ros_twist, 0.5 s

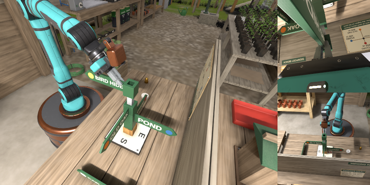R 661 25 346, 67 20 -71, -28 96 0, 8. Camera 1012 -281 712, -46 57 -68, 75 66 5

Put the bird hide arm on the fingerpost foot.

twist: {linear: {x: 0.001, y: -0.001, z: -0.079}, angular: {x: 0.00, y: 0.00, z: 0.00}}
gripper: {position: 0.000}
